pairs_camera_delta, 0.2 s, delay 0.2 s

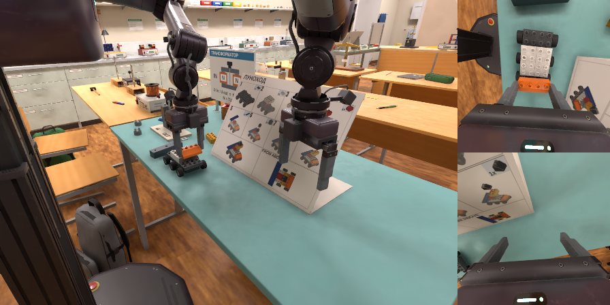R 152 36 535, 2 90 44, 44 39 -81, 110. L -115 -13 763, 2 90 44, 80 -28 53, 63. Base. Camera 402, -2 -90 -44

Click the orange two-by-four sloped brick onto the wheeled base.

R: position x=+0 y=+0 z=+0 | L: position x=-1 y=+22 z=+9 rotation rx=+0.0 ry=+0.7 rz=+0.3 grip=-10 | base forward=+0 left=+0 turn_left=+0.0
